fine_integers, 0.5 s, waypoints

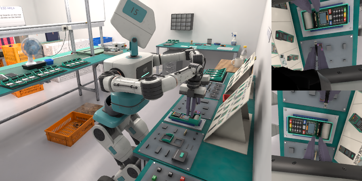R 449 -40 824, -1 0 -100, 100 -2 -1, 13. L 457 93 845, 10 -1 -99, -99 2 -10, 7. Base. Camera 659 -983 1361, -47 79 -39, 87 50 -3
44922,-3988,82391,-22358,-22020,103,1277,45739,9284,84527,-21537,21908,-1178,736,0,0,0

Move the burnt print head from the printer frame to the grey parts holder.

45132,-890,82259,-22358,-22023,86,1577,45838,12145,83404,-21535,21903,-1070,590,-1,-3,-3
